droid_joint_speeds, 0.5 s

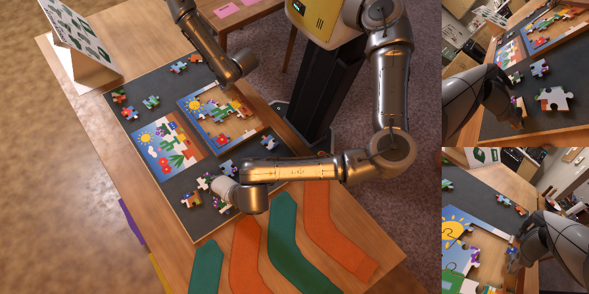R joints 85 26 -104 106 -95 98 16, 407 -105 897, 5 -2 -100, -9 -100 2, 26, tips 15 21 122, 17 78 124, 7 48 68, -11 46 61. L joints 56 62 -67 88 111 -49 -54, 655 289 887, 1 -1 -100, -23 97 -1, 30, tips 14 -19 122, 16 -82 123, 7 -47 80, -11 -44 71. Torso joints 787. Base. Camera 883 606 1896, -27 -41 -87, -83 56 0

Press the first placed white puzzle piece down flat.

[0.00, -0.04, -0.02, 0.00, -0.07, -0.01, -0.04, 0.90, 0.000, 0.000, 0.000, 0.000, 0.000, 0.000, 0.000, 0.000, 0.000, 0.000, 0.000, 0.000, -0.02, -0.07, 0.05, -0.17, 0.06, -0.11, -0.21, 0.71, 0.000, 0.000, 0.000, 0.000, 0.000, 0.000, 0.000, 0.000, 0.000, 0.000, 0.000, 0.000, 0.000, 0.000, 0.000, 0.000]
